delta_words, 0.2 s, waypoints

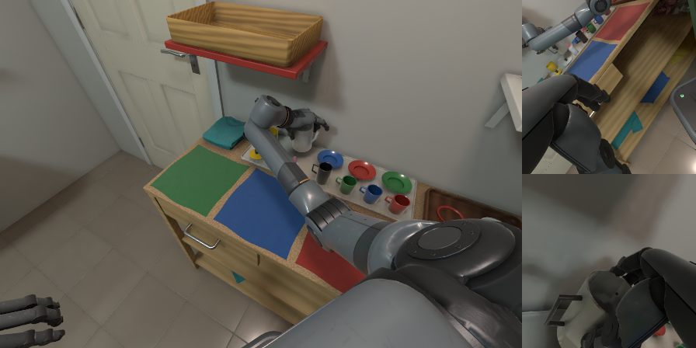R 151 492 642, 26 94 24, 88 -33 33, 66, tips 22 5 124, 28 90 124, 6 84 124, -19 118 117. L -370 421 20, 0 100 1, -79 0 -61, 96, tips 17 13 122, 29 -106 123, 6 -107 125, -18 -107 121. Base. Head -28 48. Camera 604, 0 74 67, 100 0 0

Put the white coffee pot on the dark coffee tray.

R right 1 up 5 near 5 tipnear 1 ccw 1 close 14t502532496i499489501m500487497r500500500 L right 0t500500500 B500500500 E501500
